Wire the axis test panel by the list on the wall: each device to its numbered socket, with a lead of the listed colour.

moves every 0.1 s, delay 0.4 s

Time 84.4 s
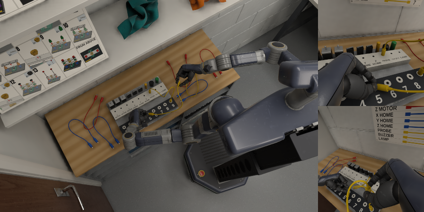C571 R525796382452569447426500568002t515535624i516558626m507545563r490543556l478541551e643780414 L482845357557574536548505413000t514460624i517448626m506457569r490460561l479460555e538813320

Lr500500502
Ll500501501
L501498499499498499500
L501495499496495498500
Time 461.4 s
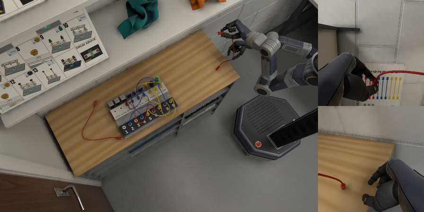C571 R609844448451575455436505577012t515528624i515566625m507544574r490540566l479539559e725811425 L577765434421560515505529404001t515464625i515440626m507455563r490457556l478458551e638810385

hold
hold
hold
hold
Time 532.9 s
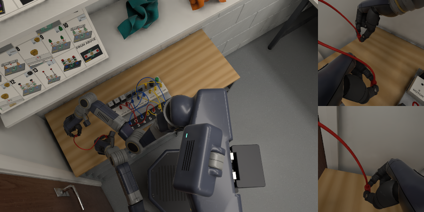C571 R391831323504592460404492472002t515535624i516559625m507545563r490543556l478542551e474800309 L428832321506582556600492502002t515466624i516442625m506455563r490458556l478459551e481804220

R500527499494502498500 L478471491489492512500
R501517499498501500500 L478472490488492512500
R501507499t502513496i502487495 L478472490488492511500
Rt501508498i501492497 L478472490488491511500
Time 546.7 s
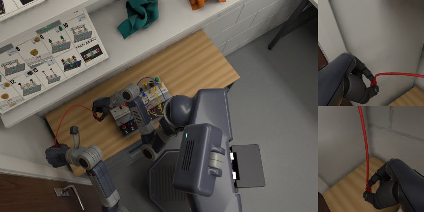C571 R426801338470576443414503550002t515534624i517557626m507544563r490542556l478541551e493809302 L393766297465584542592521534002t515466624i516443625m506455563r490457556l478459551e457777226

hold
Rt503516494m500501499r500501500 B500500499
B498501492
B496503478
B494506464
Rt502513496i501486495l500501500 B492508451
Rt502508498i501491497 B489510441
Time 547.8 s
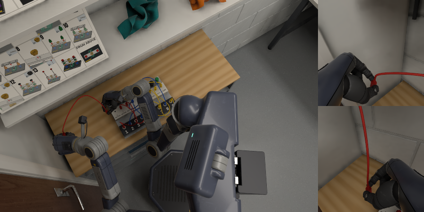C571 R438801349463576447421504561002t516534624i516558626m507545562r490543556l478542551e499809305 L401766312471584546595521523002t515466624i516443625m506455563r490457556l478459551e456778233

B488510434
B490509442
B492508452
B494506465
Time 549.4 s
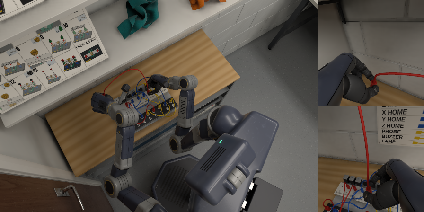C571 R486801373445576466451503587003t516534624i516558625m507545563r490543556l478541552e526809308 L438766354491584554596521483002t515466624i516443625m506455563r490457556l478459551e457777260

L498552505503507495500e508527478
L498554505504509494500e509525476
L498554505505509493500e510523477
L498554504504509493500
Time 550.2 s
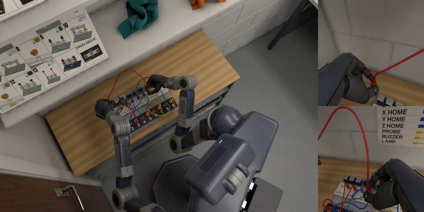C571 R486801373445576466451503587003t516534624i516558625m507545563r490543556l478541552e526809308 L437801358510580560595511469002t515466624i516443625m506455563r490457556l478459551e463794248

L498547501502506496500
L499538500502504497500
L500528499
L500514499
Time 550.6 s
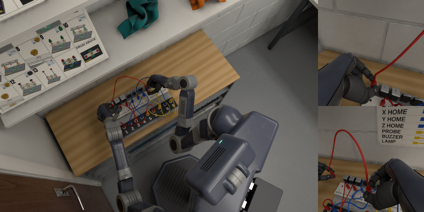C571 R486801373445576466451503587003t516534624i516558625m507545563r490543556l478541552e526809308 L437824361527575561590503457002t515466624i516443625m506455563r490457556l478459551e467799243

L500504499
hold
hold
L501499499
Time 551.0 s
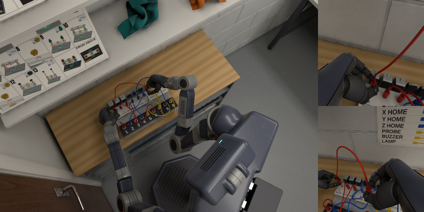C571 R486801373445576466451503587003t516534624i516558625m507545563r490543556l478541552e526809308 L436839361532573561588501452002t515466624i516443625m506455563r490457556l478459551e467800242

hold
L501501499499500501500
L501504500
L501505500499500501500
L501505500
L501505499
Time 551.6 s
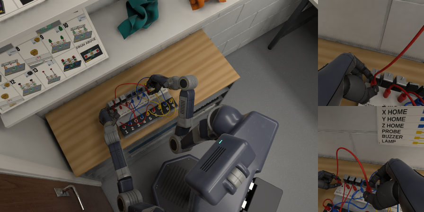C571 R486801373445576466451503587003t516534624i516558625m507545563r490543556l478541552e526809308 L436840361532573561588501453002t515466624i516443625m506455563r490457556l478459551e467800242

L501507498
Rt499507498 L502506497
L502505497
L501504498
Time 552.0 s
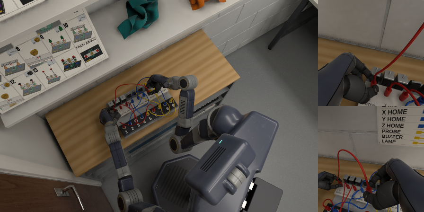C571 R486801373445576466451503587003t516534624i516558625m507545563r490543556l478541552e526809308 L436842361531574560588501452002t515466624i516443625m506455563r490457556l478459551e468800243

hold
hold
L502507498t502481493i504519492
L502510497t502477491i504523489
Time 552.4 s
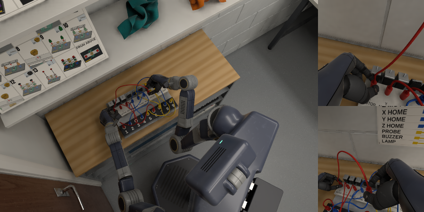C571 R486801373445576466451503587003t515534624i516558625m507545563r490543556l478541552e526809308 L436843361531574560588502453002t516466624i516443625m506455563r490457556l478459551e468800243

L502512497t501476491i503524489
L501511498
L501511497
hold
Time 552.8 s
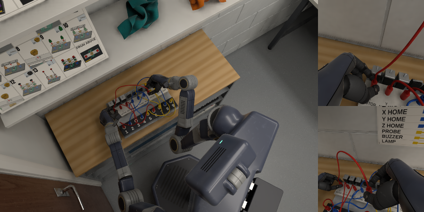C571 R486801373445576466451503587003t515534624i516558625m507545563r490543556l478541552e526809308 L436844361531573560588502453002t518466624i520443625m506455563r490457556l478459551e468800243

L502505498
L502501499
L502500499
hold
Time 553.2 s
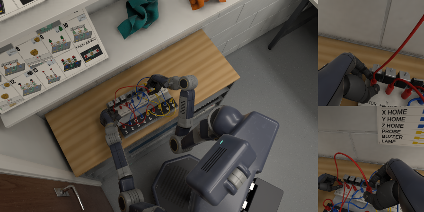C571 R486801373445576466451503587003t515534624i516558625m507545563r490543556l478541552e526809308 L436846361531573561588502453001t518465624i516443625m506455563r490457556l478459551e468800243

hold
L502504498
L503507498
L503510497
L503512496t499477491
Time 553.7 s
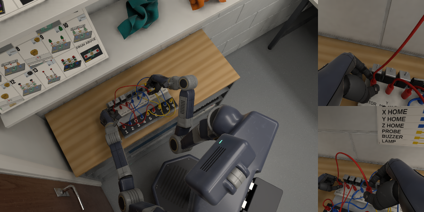C571 R486801373445576466451503587003t515534624i516558625m507545563r490543556l478541552e526809308 L436846361531574560588502453001t518465624i516443625m506455563r490457556l478459551e469800244

L503511496
L502510496
L502506498
L502502499
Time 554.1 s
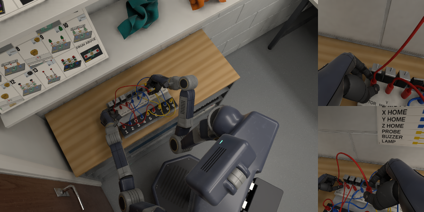C571 R486800373445576466451503587003t515534624i516558625m507545563r490543556l478541552e526809308 L436846361531573561588502453001t518465624i516443625m506455563r490457556l478459551e469800244

L502502499
hold
hold
Lt498478491
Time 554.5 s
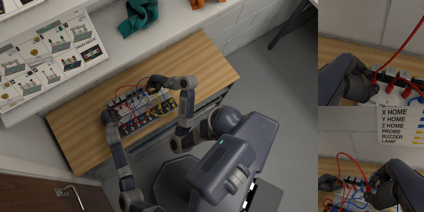C571 R486801373445576466451503587003t515534624i516558625m507545563r490543556l478541552e526809308 L437846361531573561588503453001t518465624i516443625m506455563r490457556l478459551e469800244

Rt501508498i501492498 Lt499489497i502512496
Rl500501500 Lt501500500i500499500
Ri501491497 Lt500502500i500498500
Rl500500499 Lt500503500i500497500
Lt499504500i499497500
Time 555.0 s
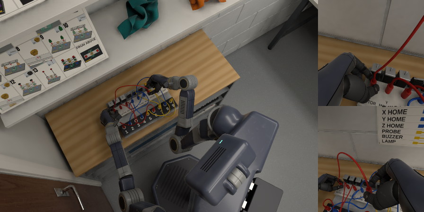C571 R486801373445576466451503587003t515534624i516558625m507545563r490543556l478541552e526809308 L437846362531574560588502453001t517465624i516443625m506455563r490457556l478459551e469800244

Lt499505500i499495500m500501503r500501502l500501502
Lt498503500m500502504r500501504l500501503
Lm500501507r500503505l501503504
Lm500500506r500501506l501501505
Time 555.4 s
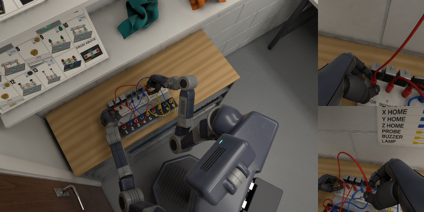C571 R486801373445576466451503587003t515534624i516558625m507545563r490543556l478542551e526809308 L437847361531574560588501453005t518467624i516440626m506455563r490457556l478459551e469801244

Lm500500504r500500504
R497502494500505500500 L498494496m500500502r500500504l500500503
R492507486500513500500e541514477 L495485489m500500502r500500502
R490508482500517500500e571520483 L493477482500498500500m500500502r500500502l500500502e496503483
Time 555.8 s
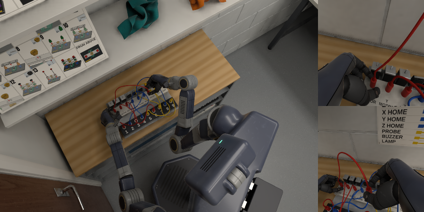C571 R486801373445576466451503587003t515533624i516558625m507545563r490543556l478541551e526809308 L437847361531574560588501452010t516471624i515435626m506457567r490459560l478460554e469801244

R491506483501518500500e587518507 L491470476500496500500m500500502r500500501
R491505486501518501500e586509533 L489465473500494500500m500500502
R490505486500518502500t501510497e563501539 L486461471500492500500
R490506486500519502500i502490497e529498525 L485459470499490500500
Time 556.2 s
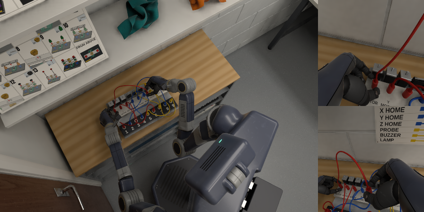C571 R484802371442576470459504591003t515533624i516557625m507545563r490543556l478541551e534812303 L436845360531574560588501453011t516472624i515434626m507457572r490460565l478461558e469801242

R490507486500520501500t502512496i502489496e504499507 L485457470499490499500
R490506486500520501500i502488495 L486456471500490499500
R491505486501520501500t501508498i501491497m500500499 L486453473500489500500
R492506486501520500500 L487452476500490500500
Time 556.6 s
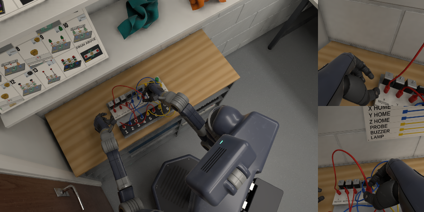C571 R480805365436576488484503599003t515534624i516558625m507545563r490543556l478541551e568816313 L430830348525574562592502461011t516472624i515434626m507457574r490460566l478461560e469804233

R492506487500519500500 L487450478500491499500
R491506488500519500500t501509497 L488452480500492499500
R491506487501519500500 L489455482500494500500e479484503
R491506487501519500500 L492464486499497500500
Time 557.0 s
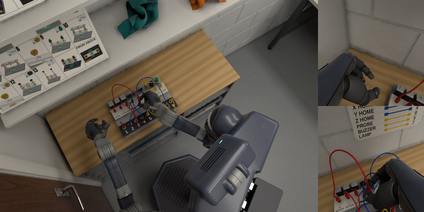C571 R475808360434575508514502599003t515534624i516557625m507545563r490543556l478541551e566817313 L424811336515574565597501476011t516472624i515434626m507457574r490460566l478461560e469805229

R490506487500520500500t501508498e470490466 L496481492
R490507487500520500500e469487468 L500494498500500500500
R490508487501519500500e470486473
R490509488501519500500
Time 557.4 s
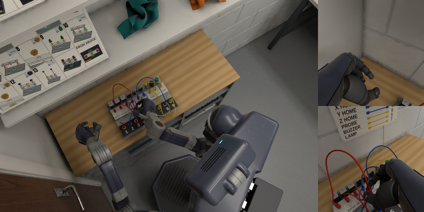C571 R471811355439575526541501591003t515534624i516558625m507545562r490543556l478541551e554816302 L418790328508574567599500488011t516472624i515434626m507457574r490460566l478461560e463800230

R490511488500519500500
R492516490500518500500
R496523494501514500500
R500523498500509500500
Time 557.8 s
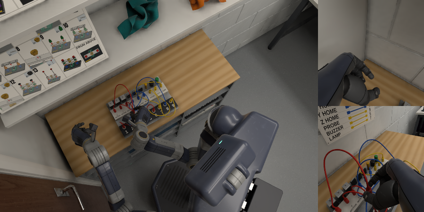C571 R466814350450575544566501575003t515533624i516557625m507545562r490543556l478541551e542811289 L416786325507574567599500489011t516472624i515434626m507457574r490460566l478461560e460798230

R502513500
hold
hold
R501499500
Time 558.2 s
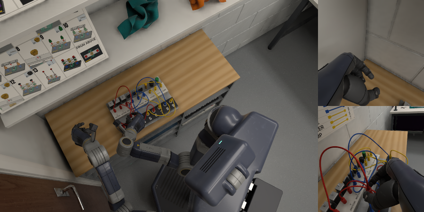C571 R463821347463574556583500555003t515533624i516557625m507545562r490543556l478541551e531805283 L416786325507574567599500489011t516472624i515434626m507457574r490460566l478461560e460798230

hold
hold
R501500501 L501500502
hold
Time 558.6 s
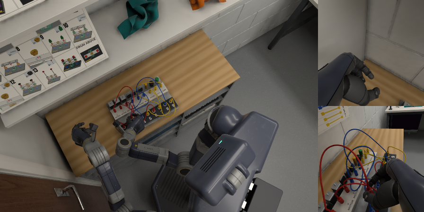C571 R463824347465574557585500552003t515533624i516557625m507545562r490543556l478541551e531805284 L416786326507574567599500489011t516472624i515434626m507457574r490460566l478461560e460798230

hold
hold
R502505499
R502511497501500499500
